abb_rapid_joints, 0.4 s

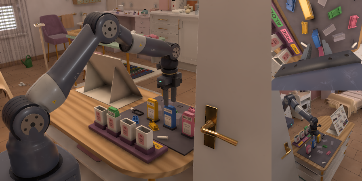R joints 10 57 52 0 71 -95, 649 -106 140, 0 0 -100, 100 -9 0, 38. Torso joints 543. Base. Camera -258 -742 647, 68 63 -38, 66 -75 -5
MoveAbsJ [10.3,56.9,52.0,0.0,71.0,-95.2], vmax, fine, tool0;
g_MoveTo 38.3;
Set_torso [542.8];
Set_base [0.0,0.0,0.0];

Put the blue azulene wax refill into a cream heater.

MoveAbsJ [10.2,58.1,52.0,0.0,69.9,-95.1], vmax, fine, tool0;
Set_base [0.1,0.1,0.0];
